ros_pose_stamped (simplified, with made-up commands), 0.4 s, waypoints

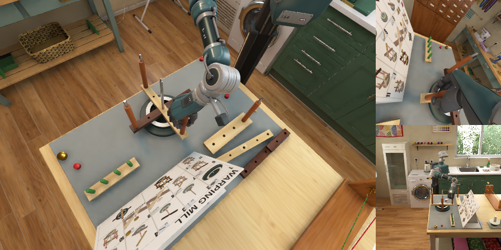R 643 -397 160, 0 11 -99, 26 -96 -11, 12, tips 18 35 124, 22 63 126, 4 63 128, -13 73 122, -28 75 109. Base. Camera 909 -408 726, -42 3 -91, -10 99 9
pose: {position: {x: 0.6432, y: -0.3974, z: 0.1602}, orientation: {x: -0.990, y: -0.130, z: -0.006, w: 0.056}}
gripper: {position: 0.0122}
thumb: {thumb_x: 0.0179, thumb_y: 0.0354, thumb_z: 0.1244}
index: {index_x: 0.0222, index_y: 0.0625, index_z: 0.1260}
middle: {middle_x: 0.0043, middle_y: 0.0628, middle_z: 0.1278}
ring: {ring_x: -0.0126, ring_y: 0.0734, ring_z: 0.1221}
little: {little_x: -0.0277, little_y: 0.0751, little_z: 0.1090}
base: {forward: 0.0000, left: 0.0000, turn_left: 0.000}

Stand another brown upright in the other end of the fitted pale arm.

pose: {position: {x: 0.6436, y: -0.3989, z: 0.1617}, orientation: {x: -0.990, y: -0.130, z: -0.007, w: 0.057}}
gripper: {position: 0.0000}
thumb: {thumb_x: 0.0157, thumb_y: 0.0462, thumb_z: 0.1208}
index: {index_x: 0.0213, index_y: 0.0602, index_z: 0.1255}
middle: {middle_x: 0.0052, middle_y: 0.0537, middle_z: 0.1226}
ring: {ring_x: -0.0126, ring_y: 0.0742, ring_z: 0.1221}
little: {little_x: -0.0276, little_y: 0.0756, little_z: 0.1090}
base: {forward: -0.0005, left: -0.0005, turn_left: 0.000}
